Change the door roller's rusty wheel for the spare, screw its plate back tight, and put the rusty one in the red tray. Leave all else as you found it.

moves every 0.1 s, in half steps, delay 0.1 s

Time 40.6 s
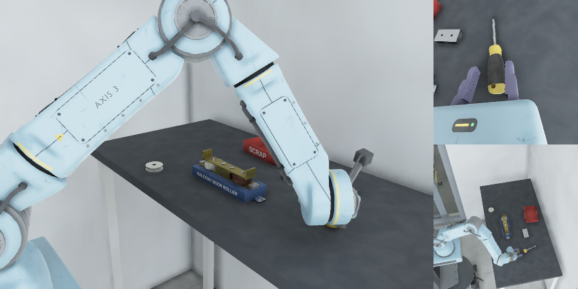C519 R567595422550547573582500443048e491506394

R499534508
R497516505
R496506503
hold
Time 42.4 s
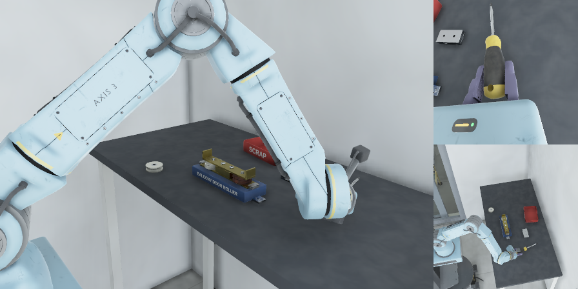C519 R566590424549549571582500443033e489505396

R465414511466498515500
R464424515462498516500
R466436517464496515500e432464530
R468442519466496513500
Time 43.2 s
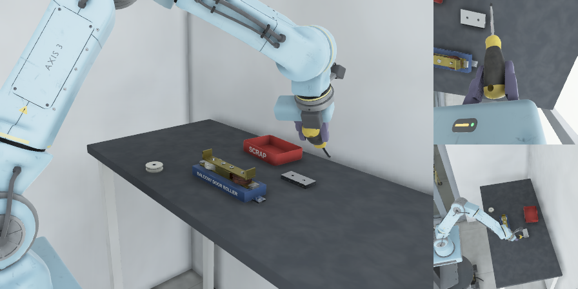C519 R551559432532588537587489452033e460486406

R458444544449484513500
R453446555445476514500
R449450564443468514500
R442460571443460514500
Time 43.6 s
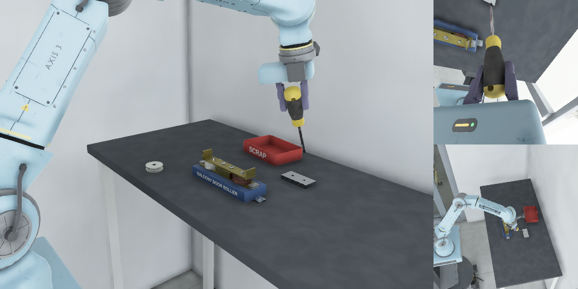C519 R542546442519598504594482471033e454489416

R434474572445452514500
R429486569452444515500
R426500561462440514500
R423512558467436513500
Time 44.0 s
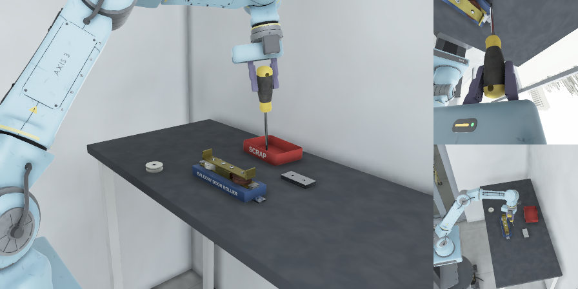C519 R528540457515595473598488514033e451495428

R426522547475440510500
R440530535483452509500
R466534517493474505500
R493532505498492502500
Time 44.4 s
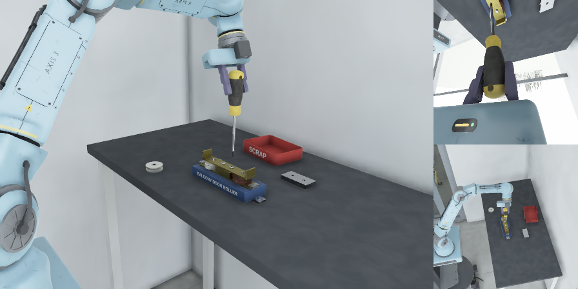C519 R514546466522591465585500552033e441494432

R500518500
hold
hold
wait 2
R502506502
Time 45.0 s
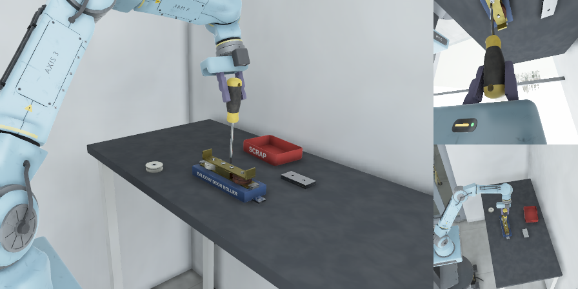C519 R514549466522591465584500554033e440494432

R504512501
R504512501
R502510500
R500510500
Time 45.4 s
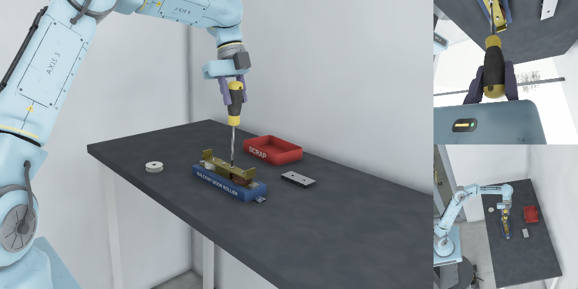C519 R514551466522591465584500554033e440495433

R500510500
R500510500
R500512502500496500500
R499512504500480500500
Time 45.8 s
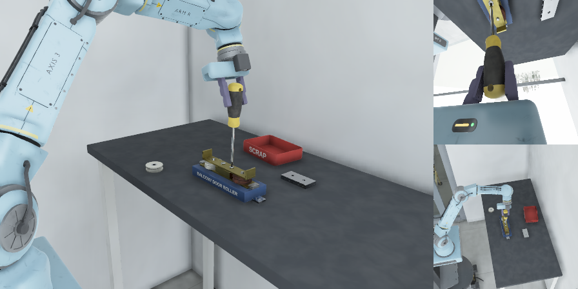C519 R514552466522591465584501554033e440495433

R497512507500462500500
R497512507502448500500
R494512511500438500500
R492512511500424500500
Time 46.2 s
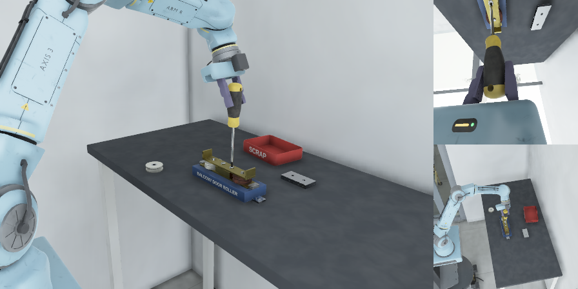C519 R514552467532591473564500577033e438491429

R490512512500414502500
R487512508500410502500
R487512506500408502500
R484512504500410502500
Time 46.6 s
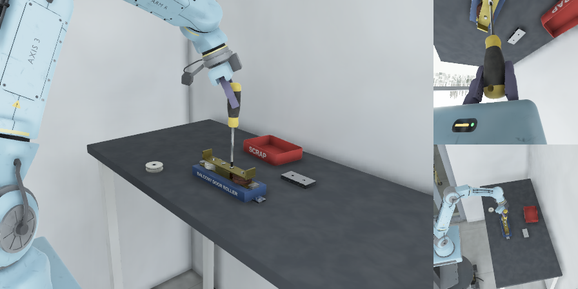C519 R511552470542591498505500600033e435483417

R486512500500414502500
R484512498500420500500
R485512496500426500500
R488512498498430502500
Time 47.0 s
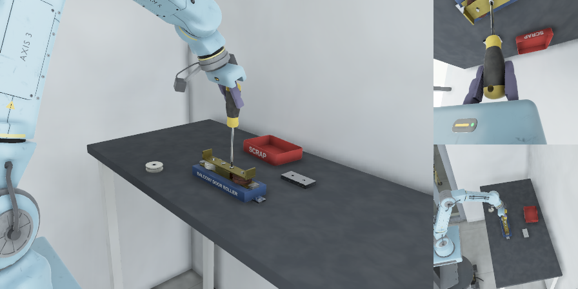C519 R508552470536590523446501584032e437478403

R489512495498432502500
R489510495498434502500
R491510491500436502500
R493510493498436502500
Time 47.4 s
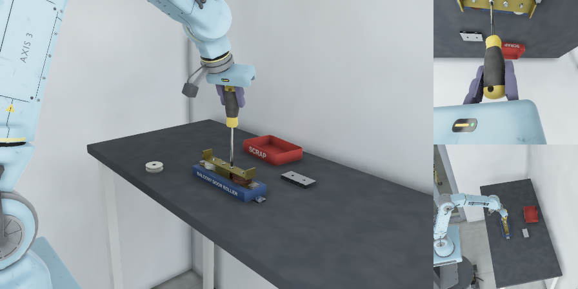C519 R506552469521591537412501547032e442476396

R495510491498434502500
R497510490498430502500
R496510488498426502500
R496510488498424500500
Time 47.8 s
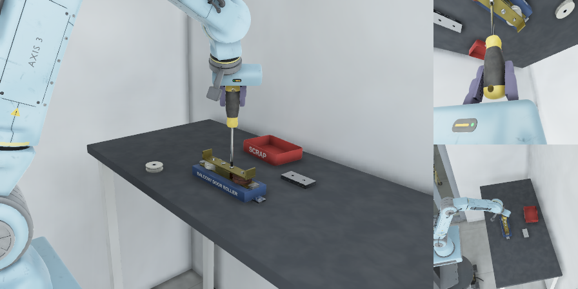C519 R505552466500591542400501499032e448477392

R498510484500418500500
R504510485500418502500
R504510487500430502500
R505510491500450502500
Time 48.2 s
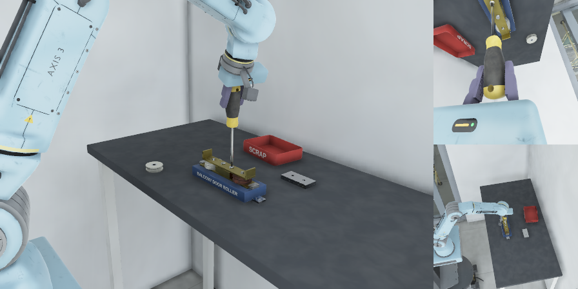C519 R505552463477591535418501443032e459481391

R501510496500474500500
R500510502498492500500
hold
hold
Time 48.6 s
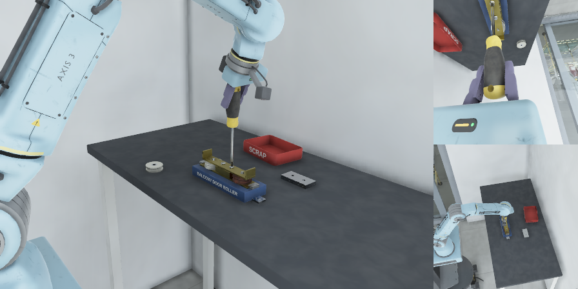C519 R505552463472591530428501430032e464484392

R500494500
R502480500500502502500
R497478505500522500500
R495488509500544500500
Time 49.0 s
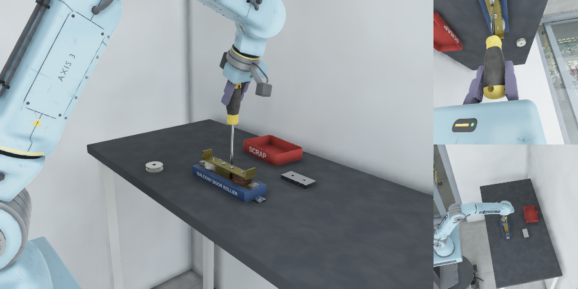C519 R506550463472591531426500432032e463484392

R492494515500562500500
R495498519500576500500
R495498519500580500500
R498498516500576500500
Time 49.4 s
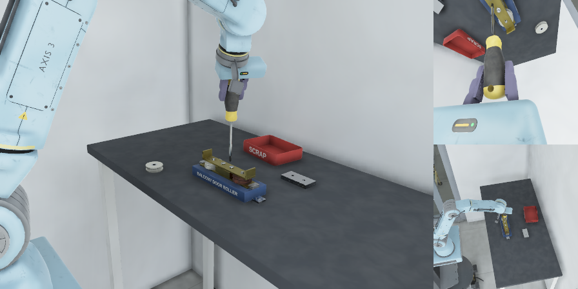C519 R504549467493591541401500483032e451478391

R502498514500572502500
R504498514500568502500
R504500514500566500500
R502500512500564500500
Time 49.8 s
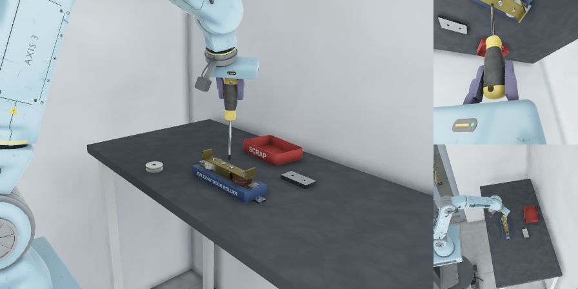C519 R505548470512591540404499529032e445477393

R502500512500562500500
R505500509500562500500
R505500509500564500500
R505500507500566500500
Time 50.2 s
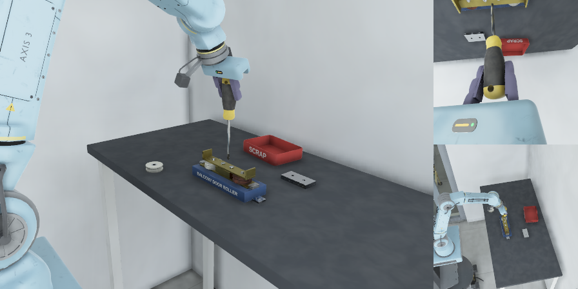C519 R505548472529591531428499570032e440476397

R507500507500570502500
R509500505500576502500
R509502505500582500500e482520559
R509502505500588500500
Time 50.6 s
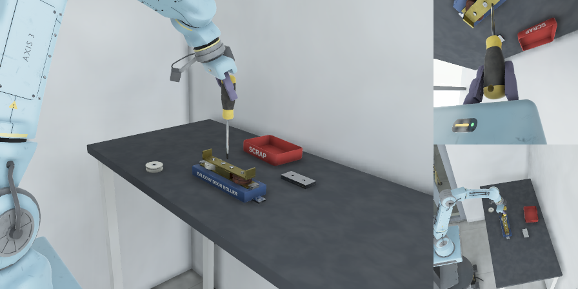C519 R507548473540591511476499597032e437478405

R506502501500590500500
R508502497500592500500
R506502499500588500500
R504502497500582500500
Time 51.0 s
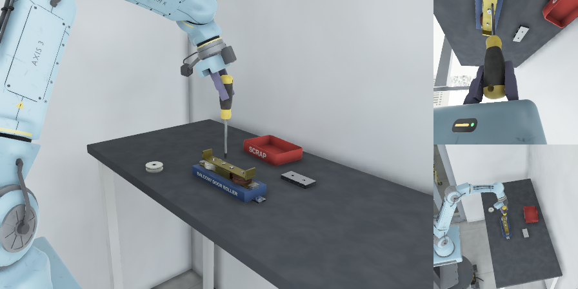C519 R508548473539591483542499591032e435485420

R501502496500576500500
R501502496500560500500
R503502495500538502500
R503500495500520502500
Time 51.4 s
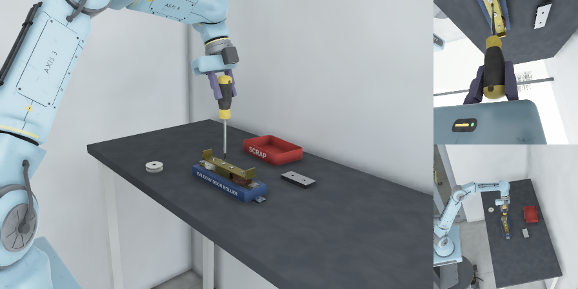C519 R509549473526591467581498558032e438493431

hold
hold
hold
hold
R496506499
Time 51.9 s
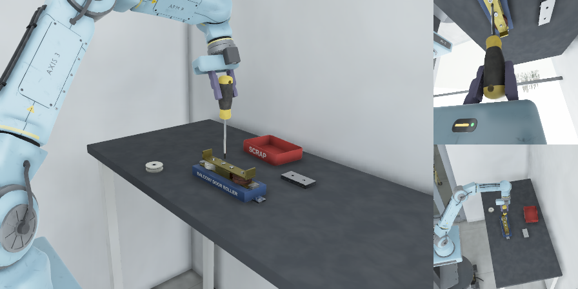C519 R509549472523591465584499554032e439495433

R492512497
R493512497
R498510498
R500510500
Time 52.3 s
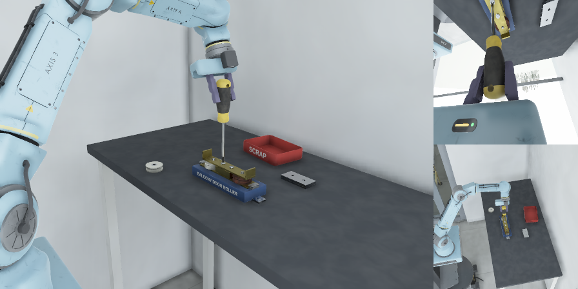C519 R508551472523591465584499554032e438494432

R500510500
R500508500
R500510502498498500500
R501512504498482500500
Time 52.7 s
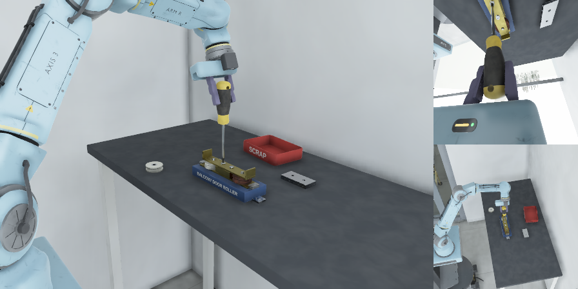C519 R508552472524591466584499554032e438494433

R499512504500462500500
R497512505500448500500
R495512505500438500500
R497512507500426502500
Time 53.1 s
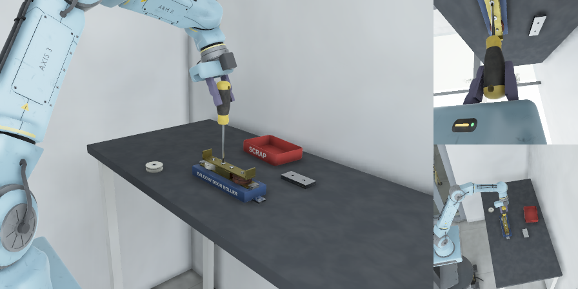C519 R507552473536591477559498581032e435489426

R493512509498414502500
R491512507498408502500
R491512505498410502500
R490512503498412502500
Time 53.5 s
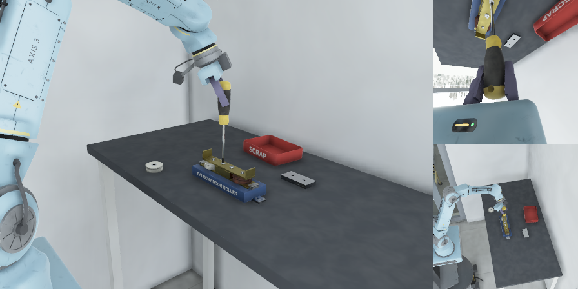C519 R506552474543590500505498600032e434483416

R486510502498414500500
R488510500498420500500
R493510497498426502500
R493510497496430503500
